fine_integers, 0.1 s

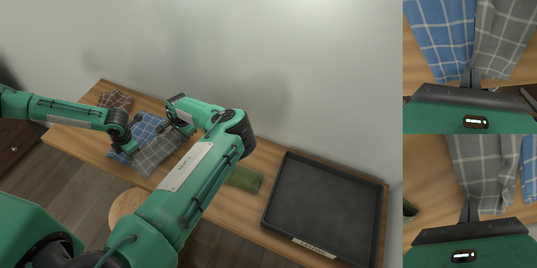R 686 -126 15, 5 -3 -100, 42 91 -1, 2. L 536 42 21, 0 -1 -100, -42 -91 1, 2. Base. Camera 85 -393 927, 57 18 -80, 31 -95 0
68613,-12592,1451,6679,30123,-334,173,53591,4164,2120,30580,-6751,4,233,0,0,0

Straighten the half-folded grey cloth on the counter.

68573,-12684,1232,6690,30130,-371,219,53663,4268,2145,30577,-6750,34,80,-1,7,5
